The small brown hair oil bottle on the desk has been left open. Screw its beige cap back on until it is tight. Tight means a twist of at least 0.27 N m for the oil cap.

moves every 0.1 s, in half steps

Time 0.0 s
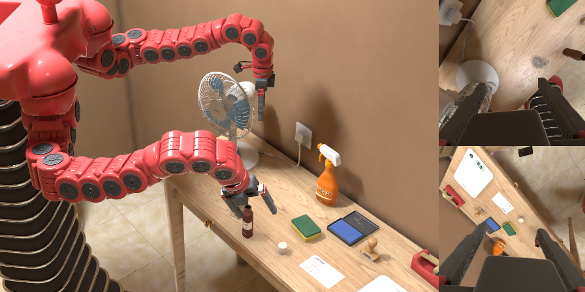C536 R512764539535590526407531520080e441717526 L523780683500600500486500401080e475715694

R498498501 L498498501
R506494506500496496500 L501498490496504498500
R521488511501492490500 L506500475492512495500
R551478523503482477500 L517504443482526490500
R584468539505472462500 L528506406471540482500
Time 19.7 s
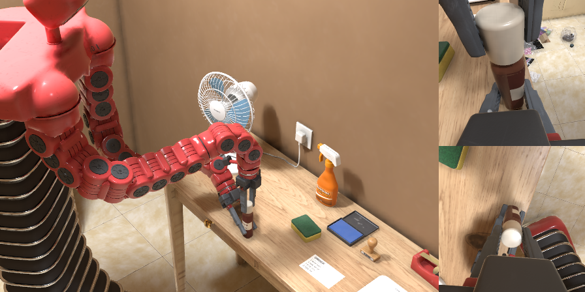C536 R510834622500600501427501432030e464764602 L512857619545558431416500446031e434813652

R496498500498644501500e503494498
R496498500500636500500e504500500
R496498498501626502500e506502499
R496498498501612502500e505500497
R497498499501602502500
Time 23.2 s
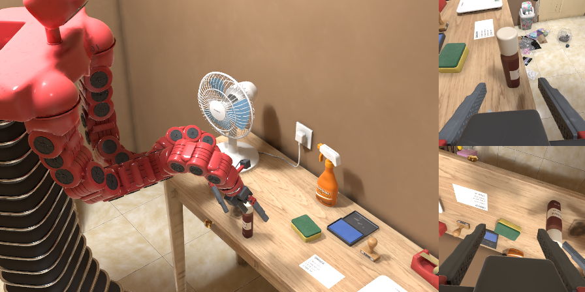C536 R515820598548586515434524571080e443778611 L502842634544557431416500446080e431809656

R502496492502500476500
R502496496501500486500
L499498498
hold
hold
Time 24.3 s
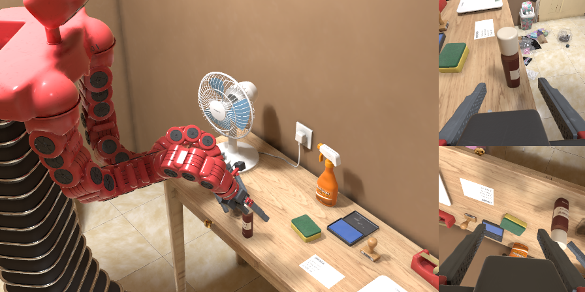C536 R516820598555582516436529571080e439781612 L502842634544557431416500446080e431809656

done
